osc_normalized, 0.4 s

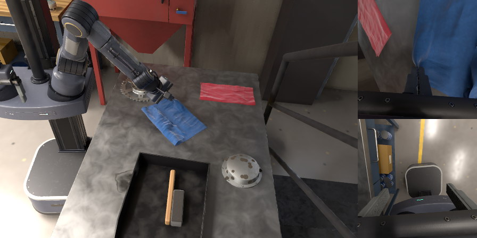R 373 58 245, 0 0 -100, 0 -100 0, 110. L 125 621 37, -38 52 -77, 45 -63 -64, 2. Camera 1137 570 903, -71 7 -70, 5 100 4

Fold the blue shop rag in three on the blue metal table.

[0.000, 0.000, 0.000, 0.000, 0.000, 0.000, -1.00, 0.135, -0.129, 0.059, 0.353, 0.243, -0.003, 1.00]
